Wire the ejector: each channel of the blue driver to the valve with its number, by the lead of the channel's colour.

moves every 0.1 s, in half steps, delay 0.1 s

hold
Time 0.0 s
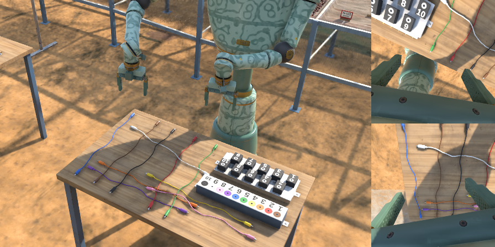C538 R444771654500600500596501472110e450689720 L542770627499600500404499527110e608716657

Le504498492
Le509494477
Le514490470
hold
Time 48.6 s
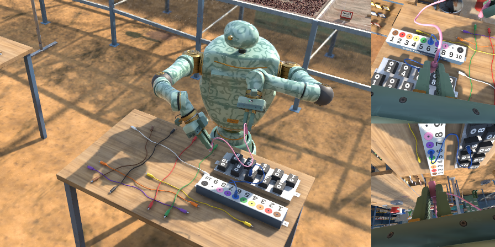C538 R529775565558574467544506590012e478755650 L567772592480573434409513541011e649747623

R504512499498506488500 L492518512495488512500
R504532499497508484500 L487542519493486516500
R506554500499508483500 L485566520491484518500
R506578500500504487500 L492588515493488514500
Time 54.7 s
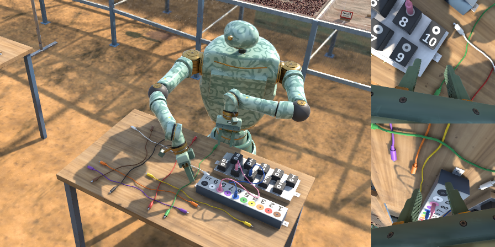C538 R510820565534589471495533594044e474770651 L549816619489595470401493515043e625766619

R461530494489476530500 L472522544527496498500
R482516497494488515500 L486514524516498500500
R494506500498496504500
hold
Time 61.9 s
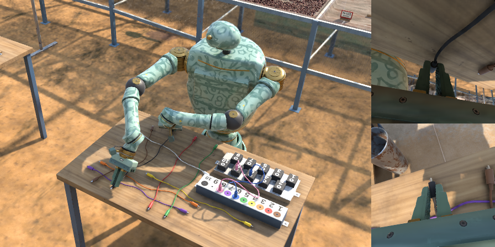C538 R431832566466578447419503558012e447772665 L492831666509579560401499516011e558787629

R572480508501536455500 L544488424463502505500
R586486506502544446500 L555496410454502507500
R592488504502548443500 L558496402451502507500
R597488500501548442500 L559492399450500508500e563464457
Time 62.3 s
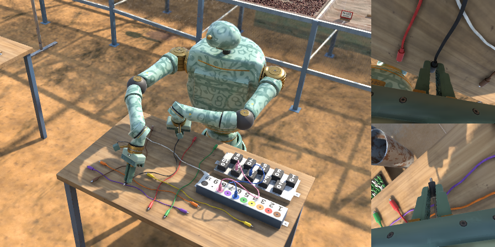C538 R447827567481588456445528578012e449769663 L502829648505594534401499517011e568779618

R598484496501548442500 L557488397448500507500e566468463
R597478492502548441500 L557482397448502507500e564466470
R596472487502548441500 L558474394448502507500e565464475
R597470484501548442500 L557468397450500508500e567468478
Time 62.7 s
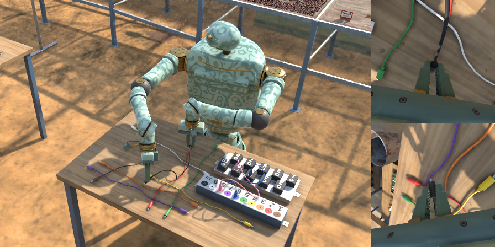C538 R469823566506591459494542591012e453770660 L514826625498600495402499518011e583772610

R595466480501548442500 L556464398451500507500e568472482
R593462477500548440500 L557460397448500507500e568476488
R589466475499548443500 L557462406450500505500e568486490
R579474473499546446500 L555468413453500506500
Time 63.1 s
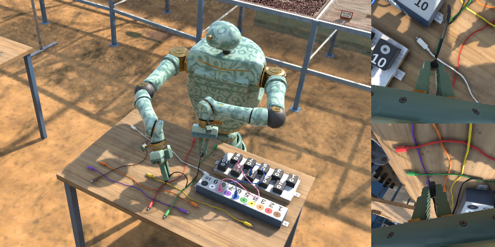C538 R489816561529583452544533584012e458773658 L526818602492591459402499518011e598766605

R563486476500538453500 L546478427460500505500
R543494482500526466500 L533488449471500503500
R526498491500514482500 L518496472483500501500
R510500497499506493500 L507500489493500501500
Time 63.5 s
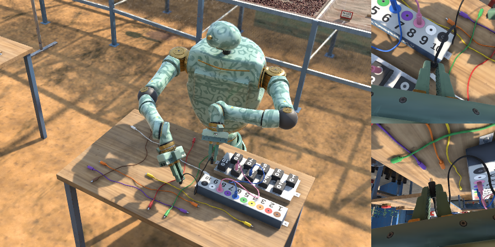C538 R502814556540573444571515569012e461779657 L535814588489577437402501518011e610766605

L502500499
hold
R500498503
hold
B498497502
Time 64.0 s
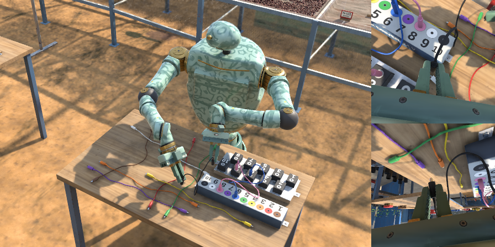C538 R502814556540572443572514568012e461780657 L535814588489575435402501518011e611767605

B492490510
B484480520
B478471529
B474465535
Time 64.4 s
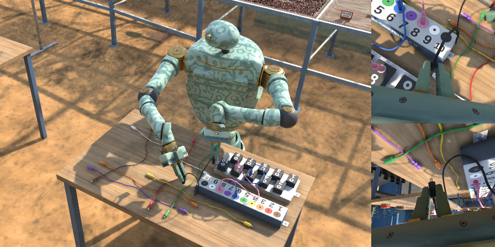C538 R505814558542572445570513570012e461780658 L537815591491576435401501515011e612767611

B472463537
B474465535
B478470529
B483478521
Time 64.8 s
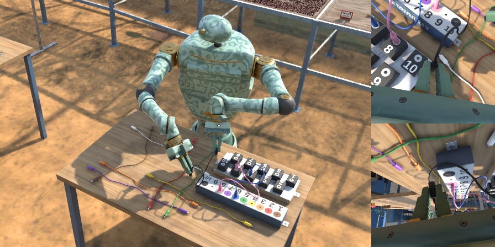C538 R512814570548572449562514577012e458780664 L541814606498575434400501504011e613767633

B491488511
hold
hold
hold
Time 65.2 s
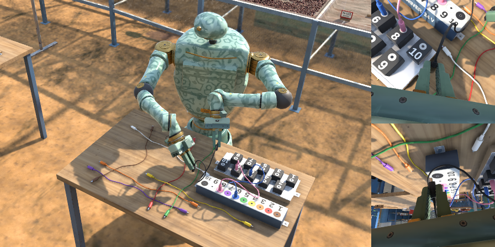C538 R514814574550572451559514580012e456780666 L541814612501575434400501500011e613767642

hold
hold
hold
R503498500 L502498499
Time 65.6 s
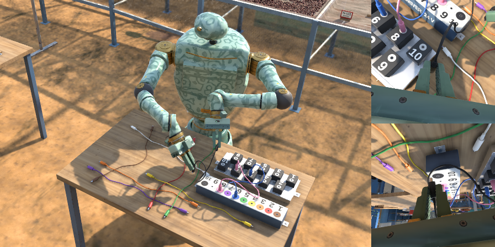C538 R514814574550572451559514580012e456780666 L541814611500575434400501500011e613767642

R510492499502506493500 L509492492493500501500
R520488496503512485500 L520486483487500500500
R534492490503516479500 L528486471482500500500
R541498484503518479500 L529490460480500501500
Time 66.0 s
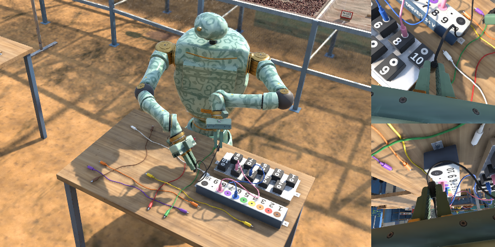C538 R516813573551570450563509577012e457780666 L543813609500572431400500500011e615767642

R539508478501514486500 L522506458486502502500
R532520476501508492500 L512520461492500499500
R523522481 L504520471
R513514487 L499514483
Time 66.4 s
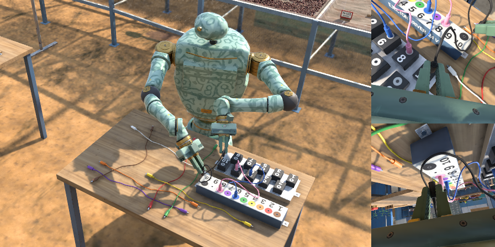C538 R525815569554565446571500571012e465783665 L548814600500565424400500500011e620770643

R505506496 L500506494
hold
hold
hold
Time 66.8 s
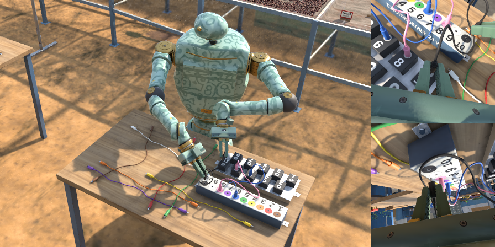C538 R526817567554564446571500570012e469783664 L548816598500564423400500500011e620772643

R502502499 L500504500497500500500
R502510499 L500510500493500501500
R502516499 L500512500493502501500
R500514500 L500512500
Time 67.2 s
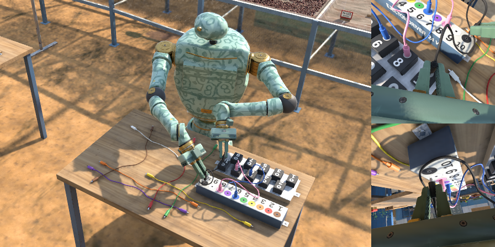C538 R526819567554564446571500571012e470784664 L548818598500562422400500500011e619773643

R501514502 L501514502497500500500
R500518503 L501518502
R498520501 L500522500
R500524500 L500524500
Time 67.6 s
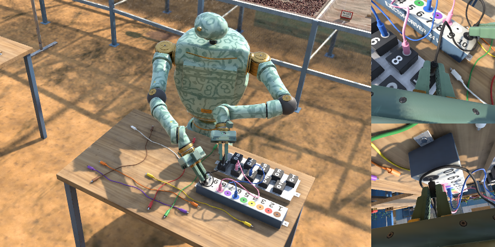C538 R526822567554564445571500570012e471785664 L548821597500560420400500500011e620776644

R500528500 L500524500
R500528500 L499524498
R500532500 L499524498
R500534500 L499528498
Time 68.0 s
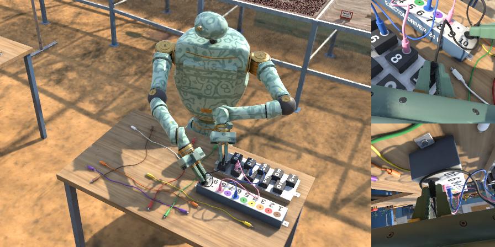C538 R526823567555562444571501570012e472786665 L548822598500558419400500500011e619777644

R500532500 L499532498
R501532502
R501526502 L499524498
R501514502 L500512497
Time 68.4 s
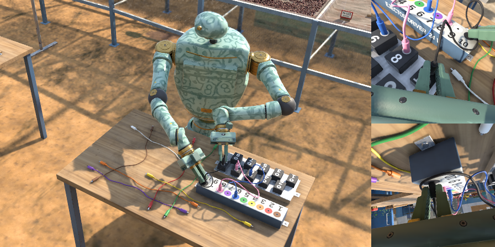C538 R526824567555562444571501570012e472787665 L548822598500557418400500500011e619778644

R501508502 L500504497
R501506502
L499504498
hold
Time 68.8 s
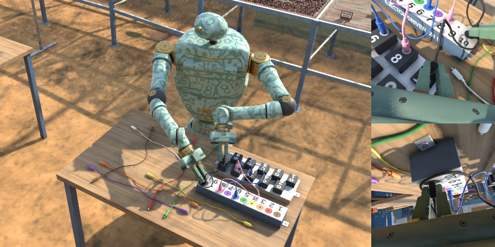C538 R526824566554563445571501570012e471787665 L548822597500560420400500500011e620778644

hold
R500500500500500500500 L500500500500500500500
hold
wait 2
R500500500500500500532 L500500500500500500532
